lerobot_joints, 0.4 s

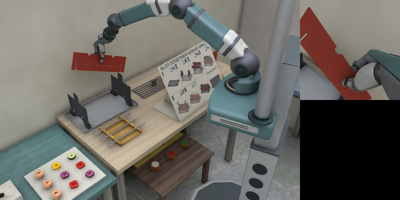R joints 1 51 65 34 20, 778 13 272, -8 20 -98, 95 -29 -14, 0, tips 16 43 124, 22 55 125, 4 55 125. Torso joints 718. Base. Camera -146 1130 1042, 40 -70 -59, -88 -48 -2
{"j1.pos": 1.0, "j2.pos": 50.5, "j3.pos": 65.2, "j4.pos": 33.9, "j5.pos": 19.7, "grip.pos": 0, "thumb_x.pos": 15.9, "thumb_y.pos": 42.7, "thumb_z.pos": 123.9, "index_x.pos": 21.6, "index_y.pos": 54.9, "index_z.pos": 125.0, "middle_x.pos": 3.8, "middle_y.pos": 54.5, "middle_z.pos": 124.8, "t1.pos": 718.4, "forward.pos": 0.0, "left.pos": 0.0, "turn_left.pos": 0.0}

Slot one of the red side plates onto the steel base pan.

{"j1.pos": -0.5, "j2.pos": 53.0, "j3.pos": 63.1, "j4.pos": 32.8, "j5.pos": 21.7, "grip.pos": 0, "thumb_x.pos": 15.5, "thumb_y.pos": 66.5, "thumb_z.pos": 112.9, "index_x.pos": 19.9, "index_y.pos": 38.7, "index_z.pos": 117.3, "middle_x.pos": 4.5, "middle_y.pos": 45.5, "middle_z.pos": 120.4, "t1.pos": 718.7, "forward.pos": 0.0, "left.pos": 0.0, "turn_left.pos": 0.0}
